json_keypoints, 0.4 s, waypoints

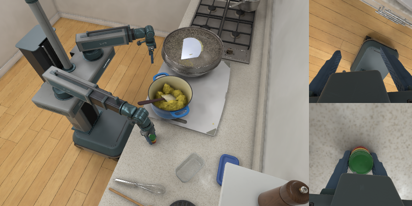R 643 -258 927, 23 -3 -97, -14 -99 0, 39. L 403 377 920, 0 0 -100, 51 -86 0, 80. Camera 860 -708 2044, -22 52 -83, 94 33 -4
{"right": {"points": [615.3, -255.0, 1043.5, 646.9, -229.2, 926.8, 638.4, -287.6, 926.6]}, "left": {"points": [403.3, 377.3, 1040.4, 428.6, 334.0, 920.4, 377.8, 420.1, 920.3]}}

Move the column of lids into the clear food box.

{"right": {"points": [622.1, -256.2, 1043.0, 652.1, -222.4, 925.9, 641.4, -295.6, 925.4]}, "left": {"points": [403.3, 377.3, 1040.4, 428.2, 333.7, 920.5, 378.5, 420.4, 920.3]}}
